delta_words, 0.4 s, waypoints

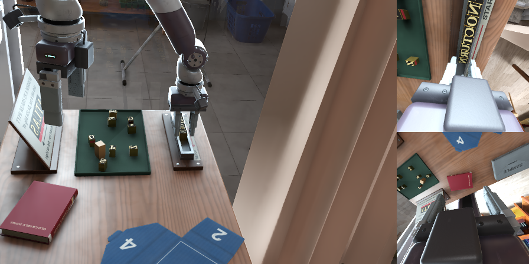R -185 398 669, 0 100 0, -13 0 -99, 94. L 37 649 1011, 0 100 0, 98 0 18, 31. Base. Camera 1485, 6 54 84, 99 -12 0

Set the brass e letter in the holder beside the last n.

R right 0 tipaway 0 L left 135 up 6 away 73 cw 2
